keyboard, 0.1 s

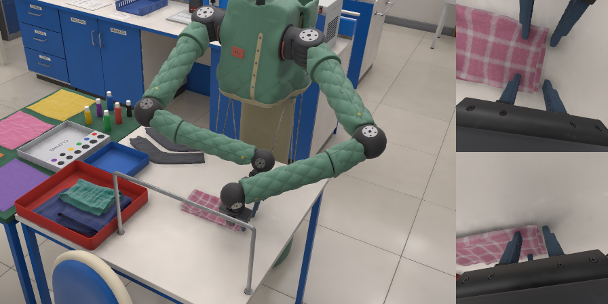R 122 1226 1426, -23 93 -29, 87 6 -49, 40. L 83 1225 1349, 12 93 35, 87 7 -48, 43. Base. Camera 1242, 2 56 83, 100 -4 0

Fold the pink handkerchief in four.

R> z3 L> f1
